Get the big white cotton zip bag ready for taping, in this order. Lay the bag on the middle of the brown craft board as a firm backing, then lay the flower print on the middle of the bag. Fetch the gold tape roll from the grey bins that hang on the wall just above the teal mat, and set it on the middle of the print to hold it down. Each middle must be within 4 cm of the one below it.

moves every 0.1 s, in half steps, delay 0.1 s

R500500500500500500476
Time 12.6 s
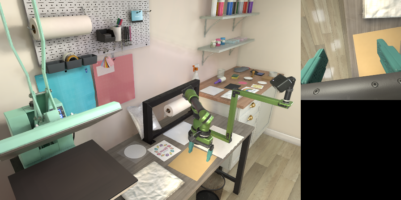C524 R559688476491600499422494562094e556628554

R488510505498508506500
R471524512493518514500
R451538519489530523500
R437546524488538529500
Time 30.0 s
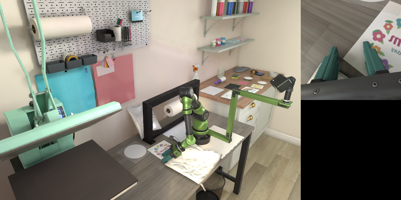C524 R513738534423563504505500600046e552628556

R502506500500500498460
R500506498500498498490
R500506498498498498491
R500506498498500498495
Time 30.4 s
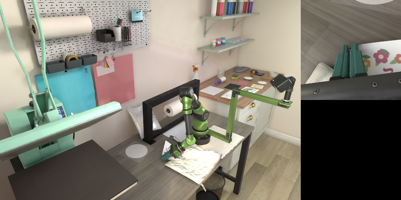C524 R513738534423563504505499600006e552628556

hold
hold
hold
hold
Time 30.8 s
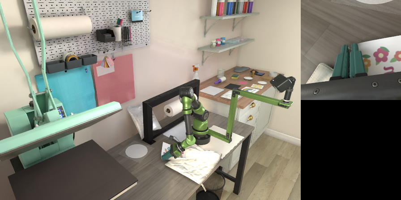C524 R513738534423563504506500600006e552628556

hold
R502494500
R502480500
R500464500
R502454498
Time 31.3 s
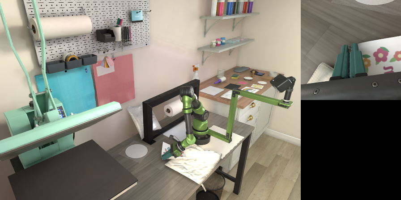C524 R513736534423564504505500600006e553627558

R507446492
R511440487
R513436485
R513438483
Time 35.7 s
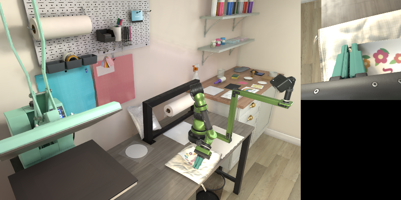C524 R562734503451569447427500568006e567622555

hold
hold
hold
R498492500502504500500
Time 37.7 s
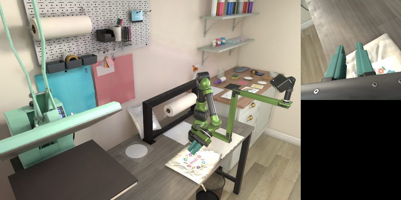C524 R552701502432564464454502589022e582611579

R442428530473498492500
R438422532471498492500
R436418532469500492500
R436418532469500492500
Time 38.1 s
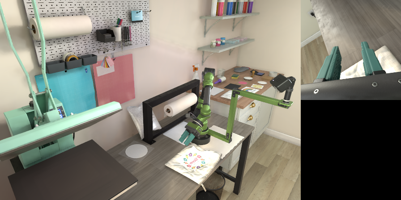C524 R540686508436560452454520587040e597610598

R436416532469498492500
R436416532470498494500
R434416534470500494500
R434416538469502492500
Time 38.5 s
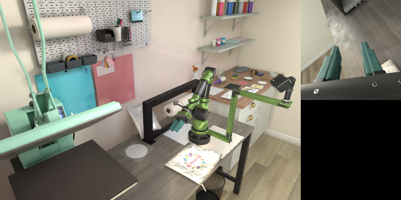C524 R526669515441552439455542579040e600613611

R434416540467502492500
R434418542464504494500
R435416546460506496500
R437414550456510497500
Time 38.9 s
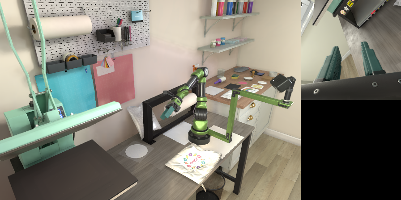C524 R513651522443539428459563566040e590617627

R441414552452512497500
R445416552450514497500
R447418553448514499500
R453424555446516499500
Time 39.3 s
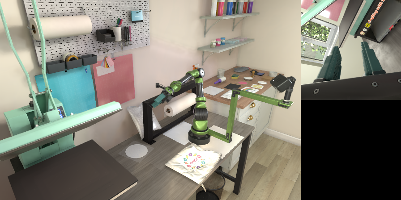C524 R500632533438515423466583544040e586622636

R459430555446518499500
R463436552448520501500
R465438554448520501500
R469442554448520501500e514486473
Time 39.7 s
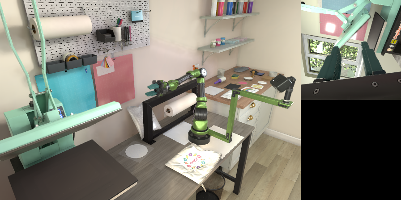C524 R490617544428486432470595512040e591621634

R473444554450520503500e508486473
R475448556450522503500e506484470
R476450558448524501500e504484468
R478454558448524501500
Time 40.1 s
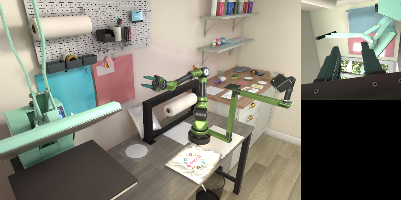C524 R484605556420464453469593481040e593618628

R482456557450524501500
R484458559450524501500
R484460559450524501500
R486462559450524503500
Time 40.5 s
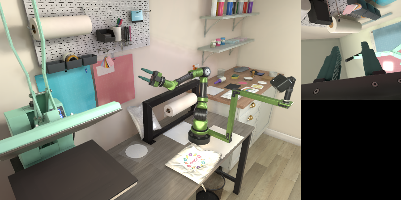C524 R480596568414451484463581454040e593615621

R488464559450524503500
R488466557448524501500
R488468557448524501500
R488468557450524501500
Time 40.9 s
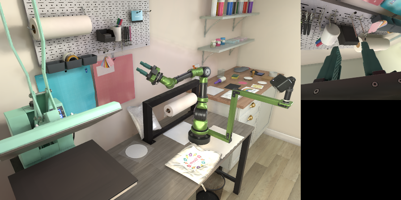C524 R477588581415451517453559435040e591612613

R488468557450524501500
R488470557450524501500
R490472557450524501500
R491474555450524501500
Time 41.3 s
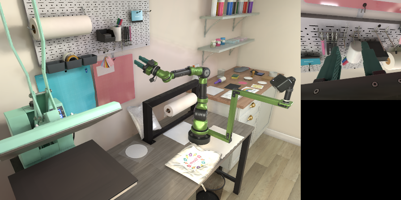C524 R474581593421463548440533427040e587610603

R491474551450524501500
R491476547454522501500
R494480538462518502500
R497488522478510501500
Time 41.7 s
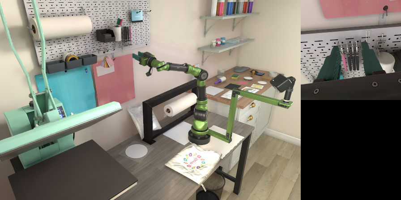C524 R471575604431484571427507432040e579610589

R498496506492502500500
hold
hold
R500488508505488510477
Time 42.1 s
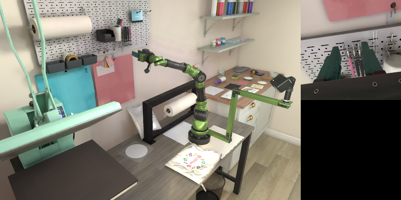C524 R471573606435491575425500434040e576611584

R501476518509478517500
R502470526511470523500
R502466526514464527500
R504462528516462529500e544506589
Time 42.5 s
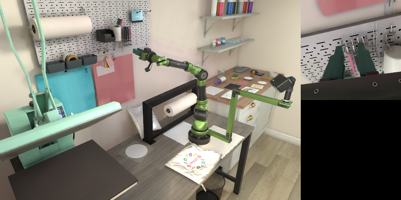C524 R471569610427480565434496425020e582609594

R506462528516462529500
R506464526516462529500
R508462528516462531500
R510462525518462531500e507528586
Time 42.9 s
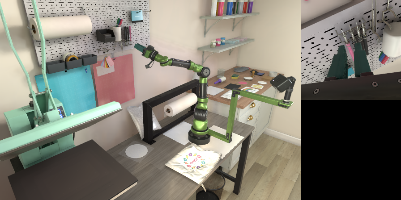C524 R472561616419457540459493409017e590611611

R511464523518462529500e489542609
R509468519516466525500e471552612
R507474518511474521500
R503486512507484514500
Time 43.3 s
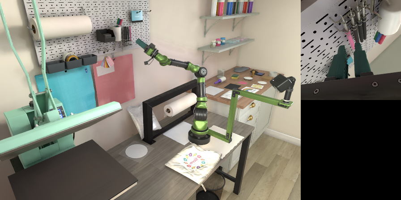C524 R474554621423438512486497401017e588619632

hold
hold
hold
hold
hold
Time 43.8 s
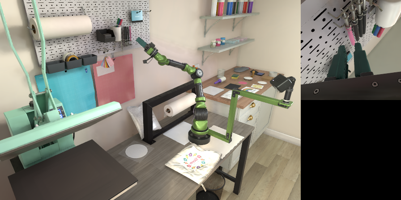C524 R474552622426433505494500400017e584624639

R502498498
hold
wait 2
R488496501
R478494501
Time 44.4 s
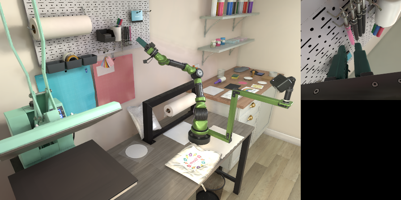C524 R474552622426433505493500400017e584624639

R472492500
R470492500
R474494502
R478496501
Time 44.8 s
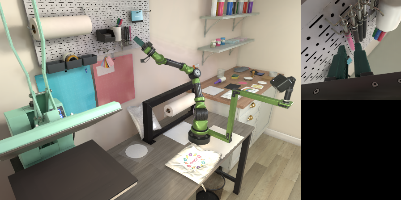C524 R469551622426433505494500400017e579623637

R480498501
R484500499
R490500501
R496502502
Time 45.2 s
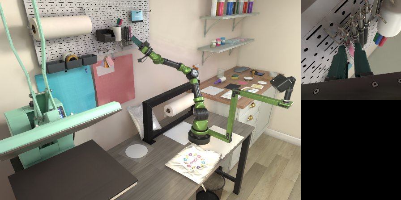C524 R464550622426433505493500400017e574623636

hold
hold
R500500500500500500483
hold
hold
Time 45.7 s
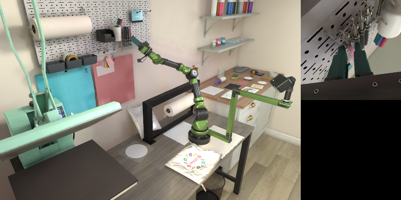C524 R464550622426433505493500400017e574624636

hold
hold
hold
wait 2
R500490500
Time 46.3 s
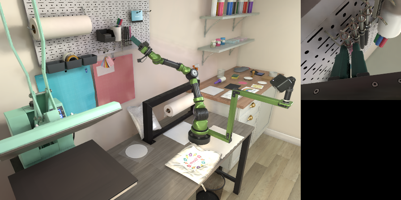C524 R464550622426433505493500400010e574624636

R500480500
R500474500
R500476500
R500476500
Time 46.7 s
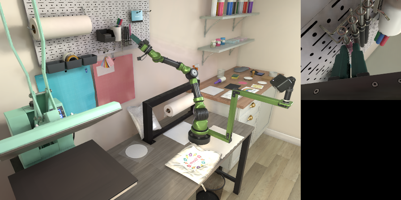C524 R464546622426433505493500400010e573622634

R500478498
R500478500
R500480498
R500480498
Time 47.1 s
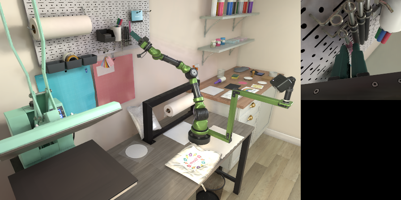C524 R464541622426433505493500400010e572621631

R500480500
R504482498
R508486494
R511490489
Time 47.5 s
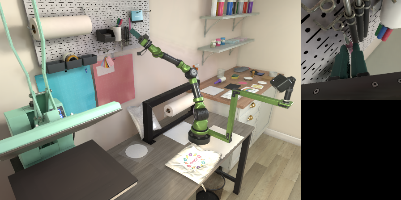C524 R464537622426433505493500400010e571619628

R515494487
R521498483
R526500474
R538506464
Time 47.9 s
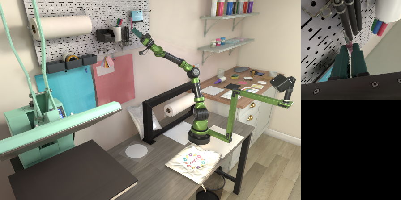C524 R468536618426433505493500400010e574617626

R545510455
R541512455e546494491
R532510466
R519504481
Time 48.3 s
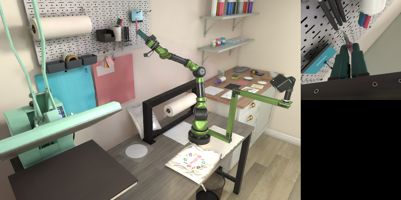C524 R477539610426433505493499400010e585615623

hold
hold
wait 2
R500500502
R500500504
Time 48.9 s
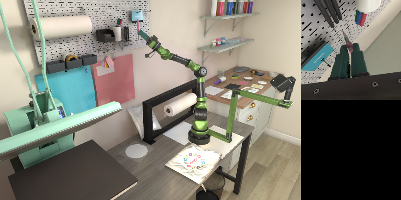C524 R478539608426433505493500400010e587615623

hold
hold
hold
R497520484505498492500
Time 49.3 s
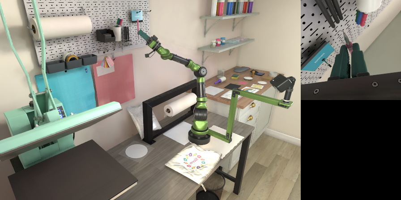C524 R478539609426433505493500400010e587615623

R494544466511494481500
R493568450516488473500
R492582438518486467500
R492592430520484463500
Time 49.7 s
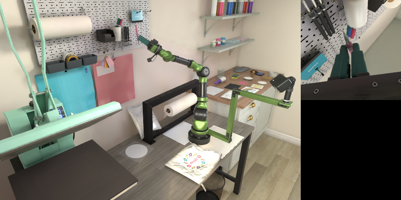C524 R478549601417444495500509400010e592615623

R489596427522484461500
R492596428522484461500
R492598428522484461500
R494598430522484461500
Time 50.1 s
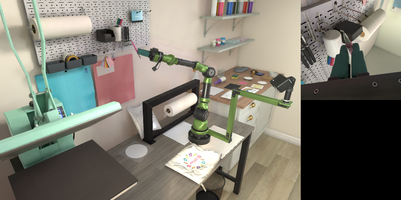C524 R476570585407472478516523404010e600614615

R496598430522484461500
R496596432522484461500
R498598432522484463500
R500598434522482465500
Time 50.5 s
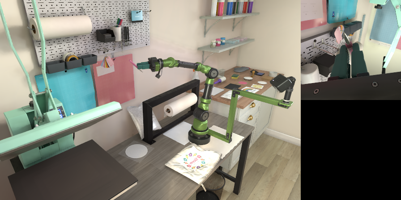C524 R475591571406503465534531411010e602612606

R500598434522480465500
R502598436520478465500
R504598438520478467500
R506600439520476471500
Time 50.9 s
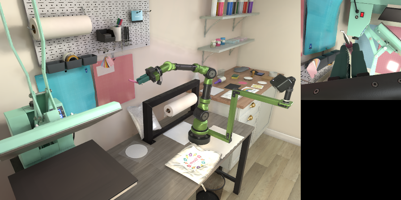C524 R476612557417533455555533423010e598611602

R508600441518474471500
R508600443518472473500
R511600445516470475500
R511602447517470477500
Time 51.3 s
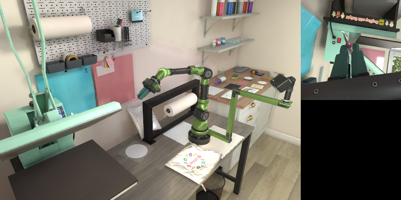C524 R478633544436555446575530441010e590609598

R513602449515468479500
R513602453513464479500
R515602455511462481500
R515602457509460485500
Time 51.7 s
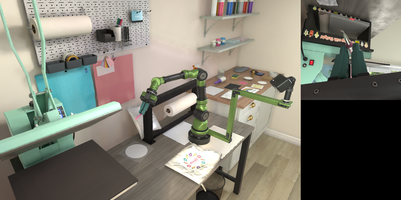C524 R481655534460569440591522465010e580610591

R517602459507460488500
R520602463505458488500
R520602467503456490500
R520602469503454490500e424530473
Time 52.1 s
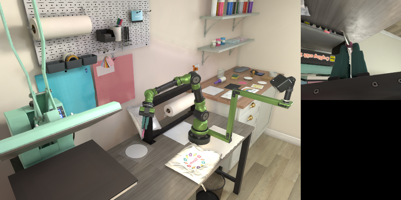C524 R485677525486575435599514495010e567613582

R520602471501452492500
R520602471501452492500
R522602471501452492500
R522602473501452492500
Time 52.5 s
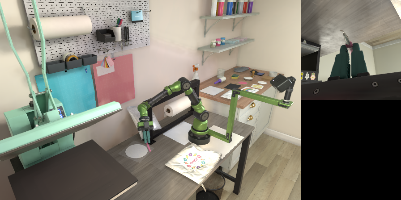C524 R489699519514576437595507530010e551621576

R520602475500454492500
R517596477500460492500
R513588483500468494500
R507578490502480498500
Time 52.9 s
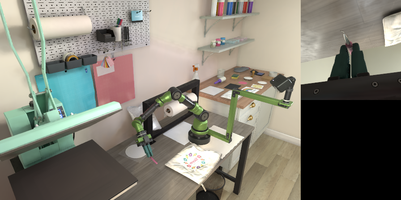C524 R494720514538574445581501558010e535635570

R504568494500490500500e475540480
R502556498
R500548500500500500500
R500536500
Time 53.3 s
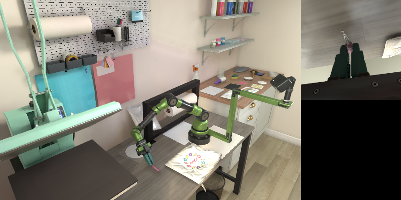C524 R495734512543574448577500564010e528644566

R500522500
R500510502
hold
R500500500
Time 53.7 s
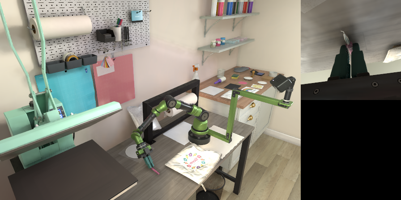C524 R495738512543574448577500564010e526647565

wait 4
R500500498
hold
hold
hold
R500500500500500500516
hold
hold
hold
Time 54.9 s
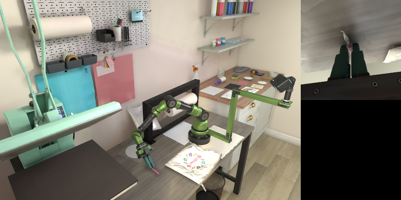C524 R495738512543574448577500564010e526647565

hold
hold
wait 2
R500498498506500504500
R504494496517500511500
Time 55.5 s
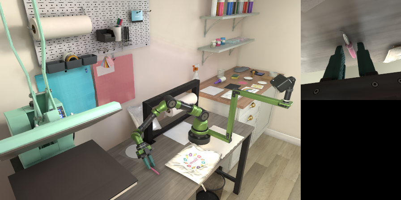C524 R495738512542575449577500564026e526647565

R506494494527500520500
R507498492536500530500
R507504492542500533500
R505506492542500533500
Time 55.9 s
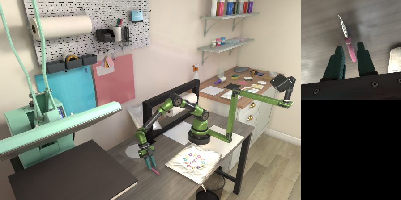C524 R496738511528590466577500564026e535641559

R504504494542500533500
R506502494544500535500
R506502494544500535500e576510429
R504500494542500533500e574522429
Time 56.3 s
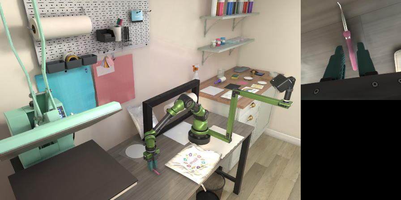C524 R497739509503600497577500564026e549638546

R504496494542500533500
R506496494544500533500
R507496492544500535500
R507494492542500535500
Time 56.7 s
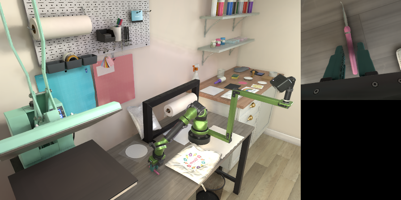C524 R498738508478594527577500564026e564644533

R509494489542500533500
R511494485544500533500
R513496483540500532500
R513496485534500528500
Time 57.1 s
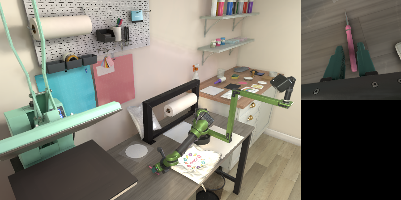C524 R500736505456572553577500564026e576658522

R507498490523500519500
R504498496
hold
R500500500500500500500
